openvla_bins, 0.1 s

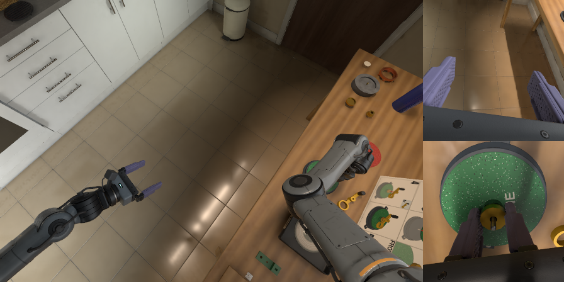R 500 147 883, 0 37 93, 93 34 -13, 31. L -219 119 718, 66 -33 67, 66 68 -31, 94. Camera 930, 0 -37 -93

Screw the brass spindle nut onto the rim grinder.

128 128 128 128 136 150 119 128 128 128 128 128 128 255
